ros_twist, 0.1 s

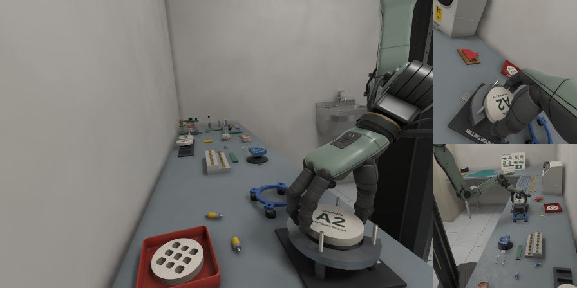R 610 164 78, 9 -4 -100, 91 -40 10, 91, tips 19 2 149, 31 112 150, 8 112 150, -13 52 67. Camera 929 355 317, -44 -86 -25, -88 48 -8

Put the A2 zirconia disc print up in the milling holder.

twist: {linear: {x: -0.008, y: 0.002, z: -0.027}, angular: {x: 0.00, y: 0.00, z: 0.00}}
gripper: {position: 0.076}
thumb: {thumb_x: 0.014, thumb_y: 0.009, thumb_z: 0.000}
index: {index_x: 0.000, index_y: 0.000, index_z: 0.000}
middle: {middle_x: 0.000, middle_y: 0.000, middle_z: 0.000}
ring: {ring_x: 0.000, ring_y: 0.000, ring_z: 0.000}
